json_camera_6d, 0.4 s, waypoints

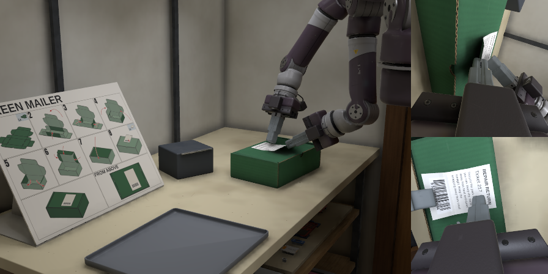R 192 3 1483, -30 94 -13, -77 -16 62, 0. L 239 17 1412, -67 35 65, -38 -92 10, 0. Base. Camera 455, 0 -97 -24
{"right": {"position": [0.192, 0.003, 1.483], "rotation": [-0.560, -0.289, -0.777, -0.772, -0.159, 0.616], "gripper": 0.000}, "left": {"position": [0.239, 0.017, 1.412], "rotation": [-0.637, 0.182, -0.749, -0.383, -0.918, 0.103], "gripper": 0.000}, "base": [0.000, 0.000, 0.000]}

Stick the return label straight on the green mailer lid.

{"right": {"position": [0.192, 0.008, 1.485], "rotation": [-0.560, -0.288, -0.777, -0.771, -0.161, 0.616], "gripper": 0.000}, "left": {"position": [0.239, 0.017, 1.412], "rotation": [-0.637, 0.182, -0.749, -0.383, -0.918, 0.103], "gripper": 0.000}, "base": [0.000, 0.000, 0.000]}
